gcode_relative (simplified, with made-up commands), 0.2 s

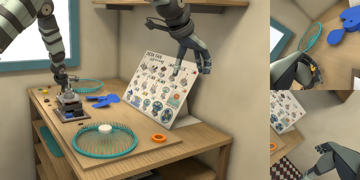R 620 -261 312, 0 0 -100, 100 0 0, 81, tips 13 -10 103, 18 89 104, 3 90 105, -11 90 102. L 472 433 38, -1 -1 -100, -50 -87 1, 5, tips 14 -26 90, 15 -50 92, 5 -37 55, -8 -34 50. Base. Camera 122 -782 469, 50 81 -30, 86 -52 4

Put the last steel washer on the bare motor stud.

T2 G91 G1 X0.3 Y0.2 Z-0.3 A0.0 B0.0 C0.0 S0.0
T2 M100 (middle) 0.0 -1.0 -1.0
T2 M100 (ring) 0.0 -1.0 -1.2
